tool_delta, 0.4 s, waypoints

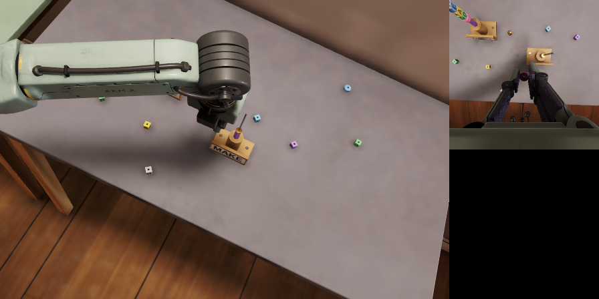R 94 650 371, 9 96 25, 93 0 -37, 16. Camera 818, 16 89 42, 98 -17 0

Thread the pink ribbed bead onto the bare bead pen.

R542546468501501498496
